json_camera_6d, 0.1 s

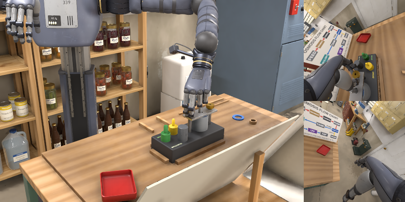R -340 -192 996, 0 92 40, 4 40 -92, 96, tips 15 -12 123, 21 106 124, 4 106 125, -13 107 122, -28 104 102. L 123 31 1102, 0 91 40, 33 -38 86, 17, tips 13 -31 124, 24 -64 125, 5 -62 124, -10 -40 59, -21 -40 53. Base. Camera 1445, 0 -92 -40
{"right": {"position": [-0.340, -0.192, 0.996], "rotation": [0.999, -0.013, 0.039, 0.041, 0.400, -0.916], "gripper": 0.096, "thumb": [0.015, -0.012, 0.123], "index": [0.021, 0.106, 0.124], "middle": [0.004, 0.106, 0.125], "ring": [-0.013, 0.107, 0.122], "little": [-0.028, 0.104, 0.102]}, "left": {"position": [0.123, 0.031, 1.102], "rotation": [-0.945, -0.136, 0.297, 0.326, -0.381, 0.865], "gripper": 0.017, "thumb": [0.013, -0.031, 0.124], "index": [0.024, -0.064, 0.125], "middle": [0.005, -0.062, 0.124], "ring": [-0.010, -0.040, 0.059], "little": [-0.021, -0.040, 0.053]}, "base": [0.000, 0.000, 0.000]}

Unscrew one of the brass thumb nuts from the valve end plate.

{"right": {"position": [-0.341, -0.192, 0.996], "rotation": [0.999, -0.013, 0.039, 0.041, 0.399, -0.916], "gripper": 0.096, "thumb": [0.015, -0.012, 0.123], "index": [0.021, 0.106, 0.124], "middle": [0.004, 0.106, 0.125], "ring": [-0.013, 0.107, 0.122], "little": [-0.028, 0.104, 0.102]}, "left": {"position": [0.121, 0.030, 1.102], "rotation": [-0.999, -0.017, 0.041, 0.044, -0.400, 0.915], "gripper": 0.002, "thumb": [0.018, -0.050, 0.117], "index": [0.022, -0.053, 0.122], "middle": [0.005, -0.054, 0.121], "ring": [-0.010, -0.041, 0.057], "little": [-0.021, -0.041, 0.052]}, "base": [0.000, 0.000, 0.000]}
